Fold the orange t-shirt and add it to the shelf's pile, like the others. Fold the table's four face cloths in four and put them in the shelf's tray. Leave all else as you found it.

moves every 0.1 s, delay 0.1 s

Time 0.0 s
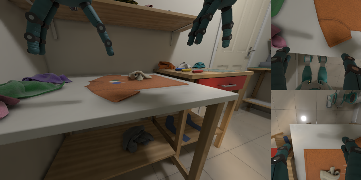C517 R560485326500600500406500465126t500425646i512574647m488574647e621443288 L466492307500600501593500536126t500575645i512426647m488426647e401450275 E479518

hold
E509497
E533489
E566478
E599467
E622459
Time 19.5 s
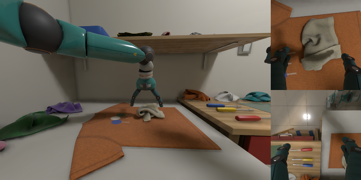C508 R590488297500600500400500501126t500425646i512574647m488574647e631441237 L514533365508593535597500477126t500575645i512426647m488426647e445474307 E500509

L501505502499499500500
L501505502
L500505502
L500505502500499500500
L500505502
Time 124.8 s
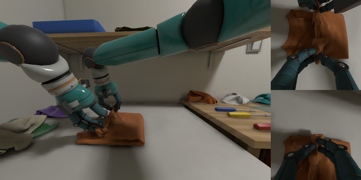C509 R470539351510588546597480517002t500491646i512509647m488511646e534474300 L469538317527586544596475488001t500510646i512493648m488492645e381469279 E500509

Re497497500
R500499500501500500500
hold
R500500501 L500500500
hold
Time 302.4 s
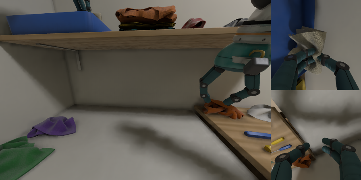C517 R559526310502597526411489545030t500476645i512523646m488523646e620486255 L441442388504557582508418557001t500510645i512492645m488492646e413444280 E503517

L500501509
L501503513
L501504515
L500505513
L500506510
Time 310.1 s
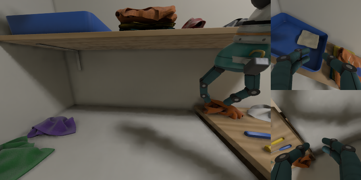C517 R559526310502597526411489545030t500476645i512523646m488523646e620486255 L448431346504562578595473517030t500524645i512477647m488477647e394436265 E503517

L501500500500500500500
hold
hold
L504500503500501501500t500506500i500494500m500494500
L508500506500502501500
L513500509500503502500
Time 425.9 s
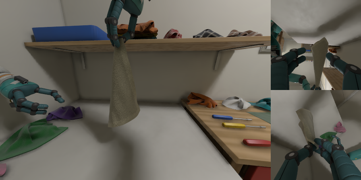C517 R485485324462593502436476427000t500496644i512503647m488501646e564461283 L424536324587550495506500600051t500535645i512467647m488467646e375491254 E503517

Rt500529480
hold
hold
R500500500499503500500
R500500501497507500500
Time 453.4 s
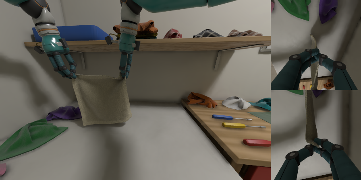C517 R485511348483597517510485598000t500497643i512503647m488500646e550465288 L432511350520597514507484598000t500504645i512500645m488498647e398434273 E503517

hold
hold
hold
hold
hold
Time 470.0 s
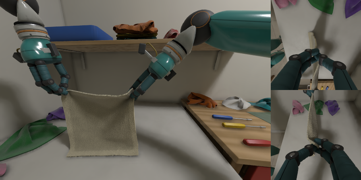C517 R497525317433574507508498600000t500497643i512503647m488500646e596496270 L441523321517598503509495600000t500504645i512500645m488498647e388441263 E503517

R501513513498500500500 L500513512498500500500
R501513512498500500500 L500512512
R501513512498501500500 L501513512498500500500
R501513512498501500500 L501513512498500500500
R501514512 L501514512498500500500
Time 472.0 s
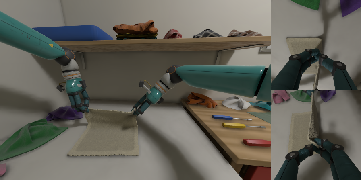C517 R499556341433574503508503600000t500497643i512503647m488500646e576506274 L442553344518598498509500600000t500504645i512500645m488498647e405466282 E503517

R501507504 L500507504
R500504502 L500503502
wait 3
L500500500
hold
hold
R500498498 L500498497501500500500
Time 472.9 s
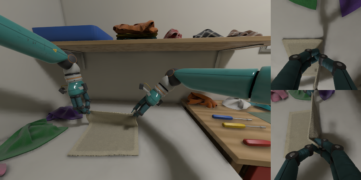C517 R499558342433574504508502600000t500497643i512503647m488500646e574507275 L442555345518598498508500600000t500504645i512500645m488498647e407467283 E503517

R500496496501500500500 L500495494502500500500
R501493495503500499500e513497498 L499493492503500500500
R501492493503500499500e515497498 L499492490503500500500
R500492492503500500500 L499492487503500500500e489483492
R500495490503500500500 L499494486503500500500
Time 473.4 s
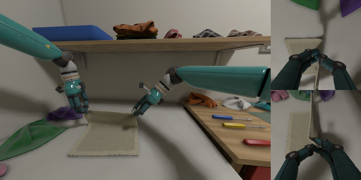C517 R499555339434574506508498600000t500497643i512503647m488500646e580506273 L442552341518598503508495600000t500504645i512500645m488498647e401461279 E503517

R500495490504500500500 L498495487504500500500
R500498490503500500500 L498498486504500500500
R500500490503500500500 L499500485504500500500
R500502489504499499500 L500502485504501500500
R499504488504500499500 L499504486504501500500
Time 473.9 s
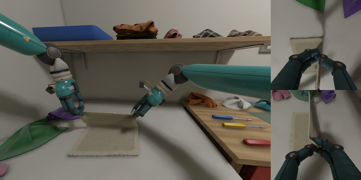C517 R499553334434574512508491599000t500497644i512503647m488500646e587508270 L441551334518598511509487599000t500504645i512500645m488498647e395455274 E503517

R499504487504500500500 L498505485504500500500
R500505487505500500500 L499506485504500500500
R500507487504500500500 L499507485504500500500
R500507488504500500500 L500508485504500500500
R499507488504499500500 L499508486504500500500
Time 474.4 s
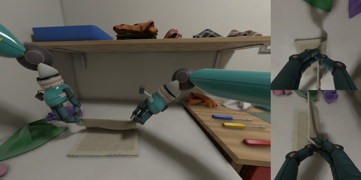C517 R499556327434573518508483598000t500497644i512503647m488500646e593511265 L441554325518597519509480598000t500504645i512500645m488498647e391452270 E503517

R500507488504499500500 L499509487504500500500
R500507489504500500500e508503494 L499509488504500500500
R500508490504500499500 L499509488504500500500e491507494
R500508491504500499500 L499509489504500499500e489510493
R500509491505500500500 L499510489504500499500
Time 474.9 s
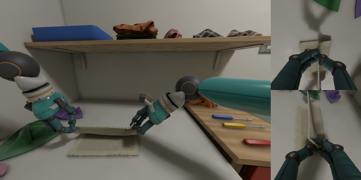C517 R498558325435572523507476597000t500497644i512503647m488500646e596512266 L440557323518595526509472596000t500504645i512500645m488498647e386452271 E503517

R500510491504500500500 L500511490504500500500
R500511491504500500500 L500511491504500500500
R500511491504499500500 L499513491504500500500
R500512491504499500500 L499514491504500500500
R499511493504500500500 L499513491504500500500
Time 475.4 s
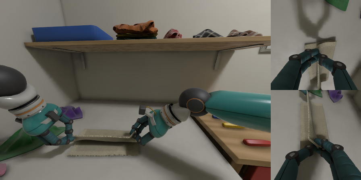C517 R498566316435570529507468594000t500497644i512503647m488500646e599518257 L440565314519593533508465593000t500504645i512500645m488498647e383461265 E503517

R500512493504500499500 L499513492504500500500
R500511494504500499500 L499513494504500500500
R500510495 L499510495503500500500
R500507496502500500500 L500507497502500500500
L500504499
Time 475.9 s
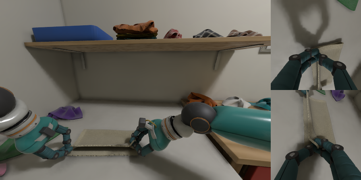C517 R498571313435569533507462592000t500497644i512503647m488500646e599523253 L440571310519590539508459591000t500504645i512500645m488498647e380468263 E503517

hold
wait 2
Rt500527481i500474484m500477485 Li500523486m500525484
Rt500517488i500484490m500487491 Lt500480487i500513492m500515490
Rt500496498i500505497m500508498 Lt500502497i500493499m500495497
Rt500480502i500519500m500522501 Lt500518500i500479501m500481499
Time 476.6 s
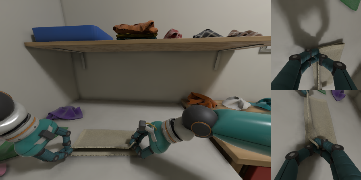C517 R498572313435568534507462592000t500497643i512503646m488501645e599523253 L440572310519590539508459591000t500504644i512499645m488497646e380469263 E503517

Rt500476503i500522501m500525502 Lt500522502i500479502m500478501
R500500500t500472505i500523501m500527503 Lt500521502i500476502m500479501
Rt500486502i500511500m500514501 Lt500509501i500489501m500491501
Rt500497500i500502500m500503500 Lt500502500i500496500m500498500
Rt500503500 Lt500498500i500501500m500502500
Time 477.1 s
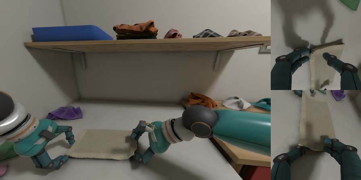C517 R498572313435568534507461592038t500471646i512527646m488527646e599523253 L440572310519590539508459591034t500526646i512475647m488475647e380469263 E503517

Rm500497500 Li500502500
hold
Ri500499500 Lt500499500
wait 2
R504499498 L498499498
R508497496 L495498497
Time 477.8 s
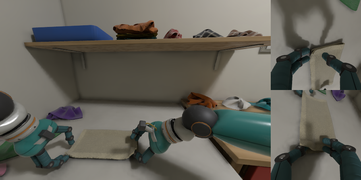C517 R499572313435568534507461592032t500475646i512524647m488524646e600523253 L440572310519590539508459591030t500524646i512477646m488477646e380468263 E503517

R511495494 L493496495500500499500
R512494493 L492495494
R511493494499499500500 L491493496e495490493
R507491496499498499500 L491492498
R503488500498497497500 L490491500499500500500
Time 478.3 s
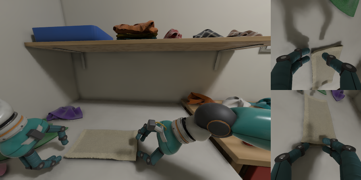C517 R504568310435569532506462592032t500475646i512524647m488524646e606520251 L435569308519590540508458591030t500524646i512477646m488477646e377465259 E503517

R501487501497496495500 L490490501498500500500
R500486501497495494500 L490488501498500500500
R499485501497495493500 L491487501498500500500
R499484501497495493500e495480518 L491486501498500500500
R499483501497495493500 L491485501
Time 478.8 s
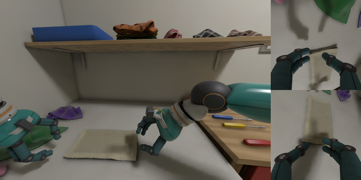C517 R505560310441577523493467594032t500475646i512524647m488524646e604510259 L430562308520591536508462592030t500524646i512477646m488477646e375457255 E503517

R500482501497495494500 L491484501498500500500e494490488
R499481501497494494500 L491483502
R499482502497495494500 L492483503499500500500
R499482502497496494500 L493484502499500500500
R499485501498496496500 L494487502498500500500
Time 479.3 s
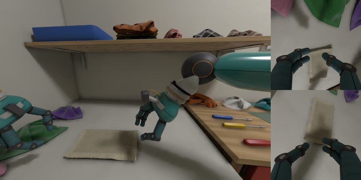C517 R504549314449585513480474594032t500475646i512524647m488524646e600499271 L425551313520592534508464593030t500524646i512477646m488477646e372450253 E503517

R499489501499497497500 L496490501
R500494501 L498494500
hold
hold
hold
R497500501500498499500t500496500i500504500m500504500
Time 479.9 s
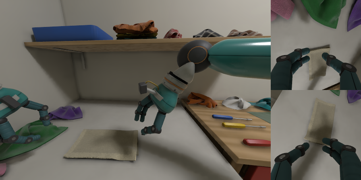C517 R504546315451586511477475594032t500475646i512524647m488524646e599497272 L423548313520592533508465593030t500524646i512477646m488477646e371449251 E503517

R493500502501495497500
R489500504502492495500
R486501505503490494500
R484501505503488494500
R483501505503488494500
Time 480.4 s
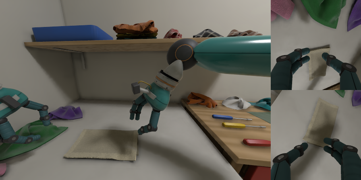C517 R499546316456590508463474589040t500471646i512528647m488528646e590494278 L423548313519592533508465593030t500524646i512477646m488477646e371449251 E503517

R483502505503488493500
R484502505503487493500
R485502505503487493500
R485502505503487494500
R485503505504487494500
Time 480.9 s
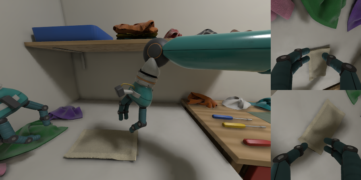C517 R490547319467594504439476575040t500471646i512528647m488528646e576491283 L423548313519592533508465593030t500524646i512477646m488477646e371449251 E503517

R485504505504488493500
R486503504503488493500
R486503504503488493500
R487504504504487493500
R487504504504487494500
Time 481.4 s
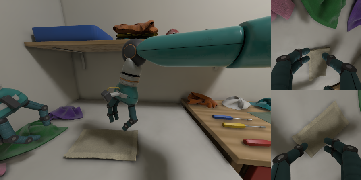C517 R482549321478598503420480557040t500471646i512528647m488528646e561488286 L423548313519592533508465593030t500524646i512477646m488477646e371449251 E503517

R487506504502488494500
R488507504501489495500
R488509504501489495500
R489511504500489495500
R489514503500489495500
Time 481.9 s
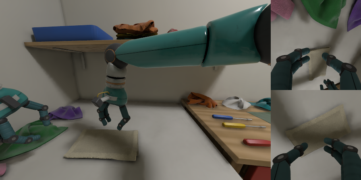C517 R476554323488599502408488536040t500471646i512528647m488528646e547488285 L423548313519592533508465593030t500524646i512477646m488477646e371449251 E503517

R490516504500489496500
R490518504500489496500
R490519504501489495500
R490519503501489495500
R492518503500490496500
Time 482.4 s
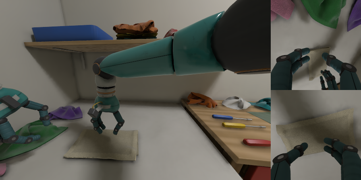C517 R470563325496600500401496516040t500471646i512528647m488528646e530491280 L423548313519592533508465593030t500524646i512477646m488477646e371449251 E503517

R494514502500493497500
R496510501501495498500
R498506501501497499500
hold
R500500500
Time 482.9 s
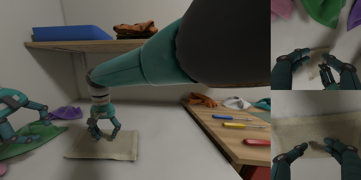C517 R468569326500600500400500505040t500471646i512528647m488528646e521492276 L423548313519592533508465593030t500524646i512477646m488477646e371449251 E503517

hold
hold
hold
R500501500
R500502500
R500504500
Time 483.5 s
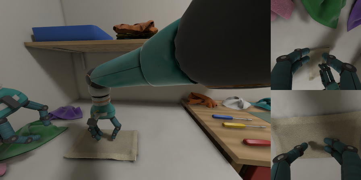C517 R468570326500600500400500505040t500471646i512528647m488528646e521492276 L423548313520592533508465593030t500524646i512477646m488477646e371449251 E503517

R500505500
R500506500499500500500
R500506500
R499505499e489500493
R500504500e490500493
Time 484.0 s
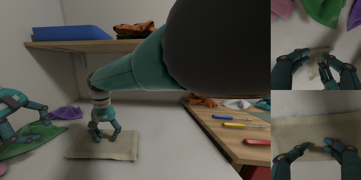C517 R468573325500600499400500505040t500471646i512528647m488528646e516493272 L423548313520592533508465593030t500524646i512477646m488477646e371449251 E503517

Re493500495
hold
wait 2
R500501500
R500502500
R500503499
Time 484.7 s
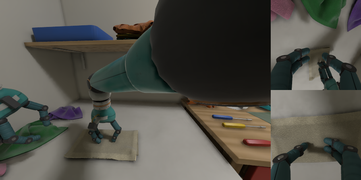C517 R469576321500600500400500505040t500471646i512528647m488528646e514495267 L424550309520592533508465593030t500524646i512477646m488477646e372451247 E503517

R501503499
hold
Rm500501501
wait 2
Rt500505500i500495500m500496500
Rm500495500
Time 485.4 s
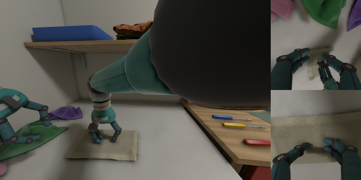C517 R469576321500600500400500505040t500471645i512528646m488528647e515496267 L424550309520592533508465593030t500524646i512477646m488477646e372451247 E503517

Rt500505500m500495500
R501502500t500505500i500495500m500495500
Rt500505500i500495500m500495500 L500500501
Rt500505500m500495500
Rt500505500i500495500m500495500
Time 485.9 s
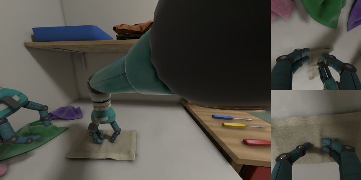C517 R469576321500600500400500505027t500478646i512522646m488522646e515496267 L424550309520592533508465593030t500524646i512477646m488477646e372451247 E503517

R501503499t500506500m500495500
Rt500506500i500495500m500495500
R501502500t500506499i500495500m500495500
Rt500502499m500495500
Ri500495500m500495500
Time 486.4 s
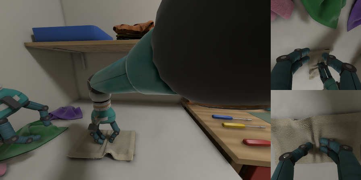C517 R469576321500600500400500505017t500483646i512517647m488517647e515496267 L424550309520592533508465593030t500524646i512477646m488477646e372451247 E503517

Ri500495500m500495500
Ri500495500m500495500
R501502500i500495500m500494500
Rt500501500i500494500m500494500
Rm500494500
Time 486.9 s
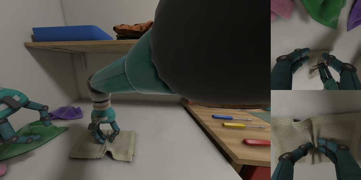C517 R468576321500600500400500505012t500482645i512511647m488511647e515496267 L424550309520592533508465593030t500524646i512477646m488477646e372451247 E503517

Ri500494500m500494500
Ri500494500m500493500
Ri500494500m500493499
Rt500501500i500493499m500493499
R502502500i500498499m500497499
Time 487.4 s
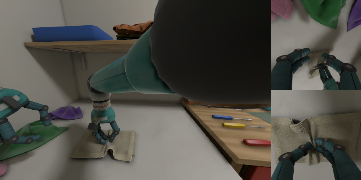C517 R468576321500600500400500505007t500481646i512506648m488506648e515496267 L424550309520592533508465593030t500524646i512477646m488477646e372451247 E503517

Rt500515494i500488494m500487494
Rt500528486i500479488m500479488
Rt500535480i500474484m500473484
Rt500533481
R501502500
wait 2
R501503499
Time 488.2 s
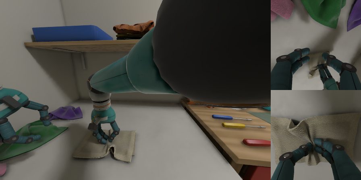C517 R469576321500600500400500505002t500484645i512503646m488503646e515496267 L424550309520592533508465593030t500524646i512477646m488477646e372451247 E503517

hold
hold
hold
R500502500
hold
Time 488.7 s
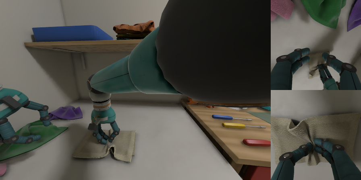C517 R469576321500600500400500505002t500484645i512503646m488503646e515496267 L424550309520592533508465593030t500524646i512477646m488477646e372451247 E503517

hold
hold
R501503500
hold
L500500500
hold
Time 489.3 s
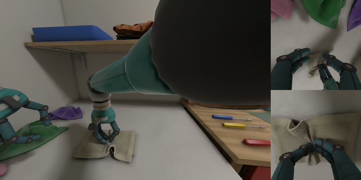C517 R469576321500600500400500505002t500484645i512503646m488503646e515496267 L424550309520592533508465593030t500524646i512477646m488477646e372451247 E503517

R500502500
hold
hold
R501498500e510500507 L500498501500500499500t500505500i500495500m500495500
R501493499500501500500e523498515 L501496502500500498500t500514500i500486500m500487500
R503486499500502501500 L501494502500500496500t500521500i500479500m500479500
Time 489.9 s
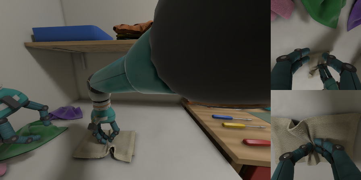C517 R469575321500600500400500506002t500484645i512503646m488503646e519495270 L424550310520592533508465593034t500526646i512475647m488475647e372451247 E503517

R504481499500503501500 L502492501500500495500t500526500i500474500m500474500
R504477499500503501500 L502491501500500494500t500519500
R503477498499503501500 L502491502501500494500
R504477498499504501500 L502491503501499494500
R504477498500504501500 L503492502500499494500
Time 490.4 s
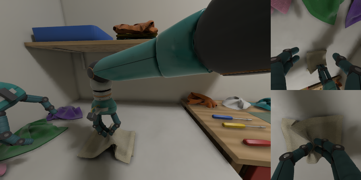C517 R471564321498600500401498511002t500484645i512503646m488503646e532490277 L426545310530589534504464593088t500554646i512448647m488448647e370450242 E503517

R504478498500504501500 L503492502500500494500
R504479498499504501500 L503492502500500494500
R504480499500503502500 L504492501500500493500
R505481499500503501500 L504493501500500493500
R506482498500504501500 L503493501501500494500
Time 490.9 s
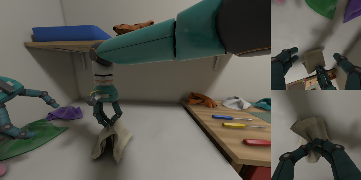C517 R473552320496600501402496518001t500484645i512503646m488503646e540485281 L428540311540585534499464593090t500554646i512447647m488447647e368450239 E503517

R505482498499504501500 L503494502501500494500
R505484498498507501500 L504495501499500493500
R505485499498511502500 L503495501497500493500
R506485498498513502500 L503495501497500493500
R507484498498514502500 L504494502498501492500
